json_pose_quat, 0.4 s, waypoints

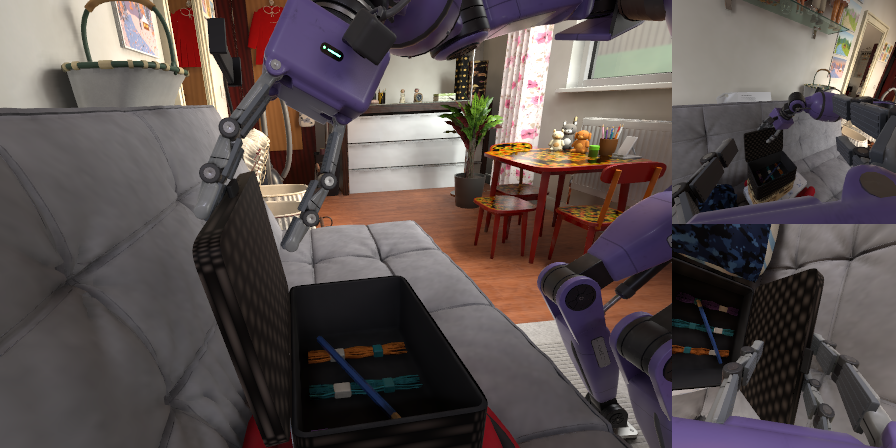R 774 262 375, 47 27 -84, 87 2 50, 61. L 411 411 628, 85 -52 -7, -48 -82 32, 128. Camera 730 552 462, -8 -94 -33, -99 10 -4
{"right": {"position": [0.774, 0.262, 0.375], "rotation": [0.087, 0.644, 0.710, 0.272], "gripper": 0.061}, "left": {"position": [0.411, 0.411, 0.628], "rotation": [0.291, 0.727, -0.081, 0.617], "gripper": 0.128}}

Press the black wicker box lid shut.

{"right": {"position": [0.698, 0.260, 0.369], "rotation": [0.142, 0.621, 0.701, 0.321], "gripper": 0.046}}
